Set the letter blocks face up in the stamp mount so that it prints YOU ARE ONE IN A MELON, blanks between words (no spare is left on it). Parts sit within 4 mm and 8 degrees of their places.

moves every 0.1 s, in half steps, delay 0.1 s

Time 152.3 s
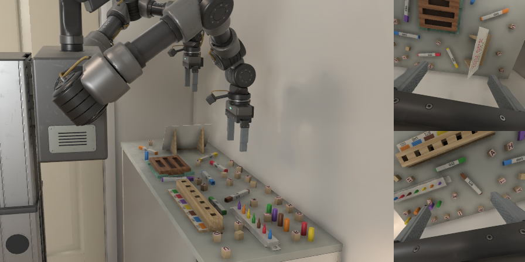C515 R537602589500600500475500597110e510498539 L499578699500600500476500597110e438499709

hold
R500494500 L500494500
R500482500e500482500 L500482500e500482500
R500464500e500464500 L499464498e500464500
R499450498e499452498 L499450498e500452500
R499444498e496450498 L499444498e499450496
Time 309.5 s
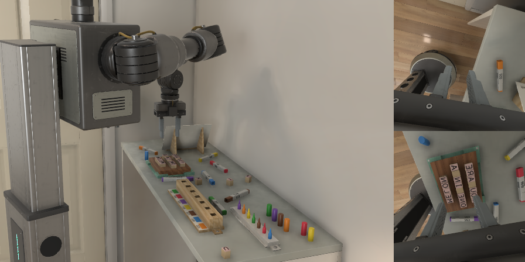C515 R480619666500600500594500535050e513527619 L418624714500600500594500534029e365530730

hold
hold
hold
hold
hold
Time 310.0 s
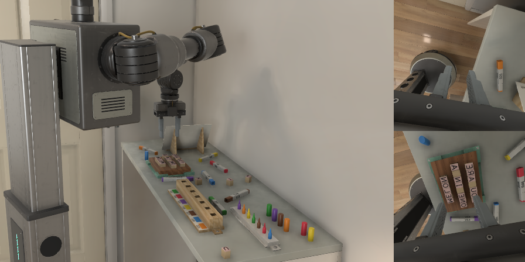C515 R480619666500600500594500535050e513527619 L418624714500600500594500534029e365530730

hold
hold
hold
hold
hold
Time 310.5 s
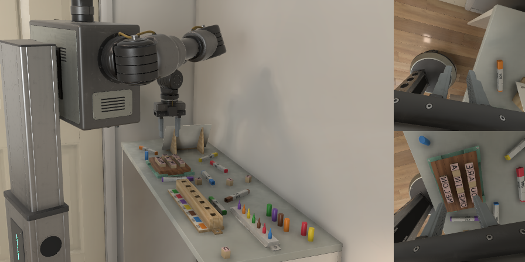C515 R480619666500600500594500535050e513527619 L418624714500600500594500534029e365530730

done
